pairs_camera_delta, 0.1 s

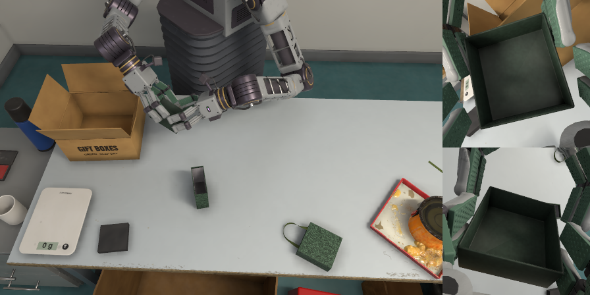R -167 -118 971, 58 72 38, -15 55 -82, 88. L -135 -98 976, -90 27 34, 16 -53 83, 112. Camera 968, -1 -57 -82

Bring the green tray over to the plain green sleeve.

R: position x=+0 y=+0 z=+0 grip=-4 | L: position x=+21 y=-9 z=-19 rotation rx=+0.6 ry=-0.7 rz=-0.1
